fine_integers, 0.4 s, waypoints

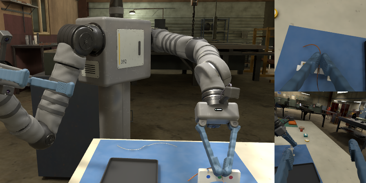R 323 -546 1128, 98 20 -7, 21 -92 34, 124. L 635 -320 932, 35 -51 -79, -82 -57 0, 0. Camera 806 -849 1230, -60 77 -21, 79 62 0
32308,-54643,112832,21445,6060,20768,12400,63522,-31961,93158,24073,-12514,8282,0

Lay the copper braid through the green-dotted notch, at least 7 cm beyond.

32307,-54644,112833,21445,6060,20768,12400,63520,-31962,93256,24080,-12505,8285,2000
